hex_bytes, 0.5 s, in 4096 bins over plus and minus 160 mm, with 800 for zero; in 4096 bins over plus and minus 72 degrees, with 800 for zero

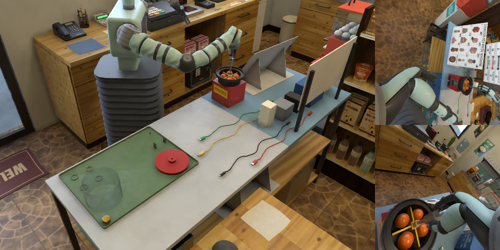R 250 795 1608, -1 100 -1, 32 1 95, 21, tips 13 22 105, 21 56 105, 5 56 105. L -7 689 1992, 34 8 -94, -39 -89 -22, 81, tips 13 10 103, 18 -89 104, 3 -90 105. Base. Camera 1063, 0 62 79, 100 -1 0

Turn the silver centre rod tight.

8068167FA7F47F34CCFE98038278027F77C180180A7B18028067F97FD800800800000800800800800800800800800800800800800
